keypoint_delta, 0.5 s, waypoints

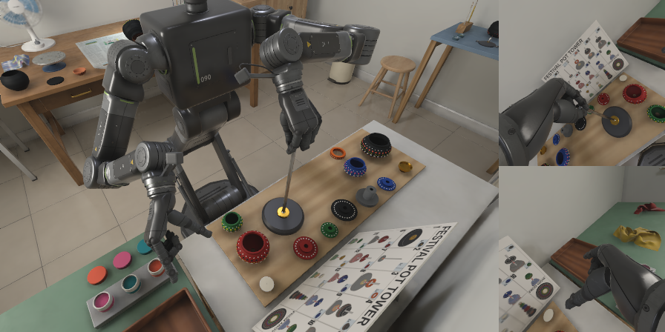R -127 521 238, 64 67 -38, -51 0 -86, 68, tips 15 -9 124, 15 103 125, 6 44 74, -10 40 66, -21 39 59. L 98 429 459, 0 100 0, -45 0 89, 0, tips 11 -42 125, 21 -48 124, 6 -44 73, -10 -40 66, -21 -40 59. Base. Camera 1515, 0 73 68, 100 1 0

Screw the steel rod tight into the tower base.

R501501499497499496502499504t500500500i500499500m500500500r500500500l500500500 L503501498497499504501499496t503509500i495485502m500500499r500500500l500500500 B500500500
